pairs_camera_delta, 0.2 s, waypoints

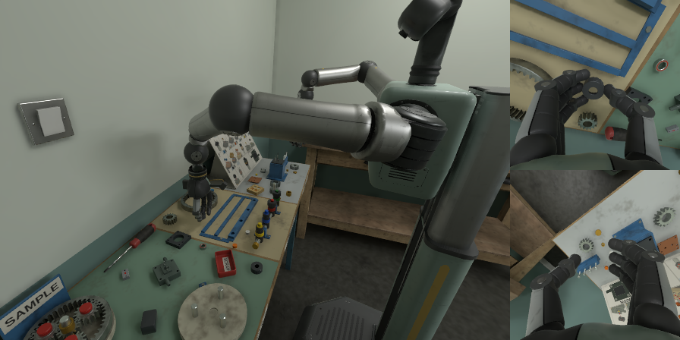R 235 -141 1233, -2 90 43, -74 27 -61, 43, tips 0 -31 145, 23 28 146, 0 29 147, -23 29 146. L -193 157 855, -3 91 41, -6 41 -91, 28, tips 0 21 144, 23 -16 145, 0 -25 147, -23 -17 145. Base. Camera 553, 3 -91 -42

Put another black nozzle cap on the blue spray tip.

R: position x=+0 y=+1 z=+0 rotation rx=+0.2 ry=-0.8 rz=+0.3 grip=-1 thumb thumb_x=+0 thumb_y=+0 thumb_z=+0 index index_x=+0 index_y=+1 index_z=+0 middle middle_x=+0 middle_y=+0 middle_z=+0 ring ring_x=+0 ring_y=+0 ring_z=+0 | L: position x=+54 y=-13 z=-11 rotation rx=+0.1 ry=+0.2 rz=-0.6 grip=-14 thumb thumb_x=+0 thumb_y=-4 thumb_z=-1 index index_x=+0 index_y=-1 index_z=+0 middle middle_x=+0 middle_y=+9 middle_z=-2 ring ring_x=+0 ring_y=-2 ring_z=+0 | base forward=+0 left=+1 turn_left=+0.0
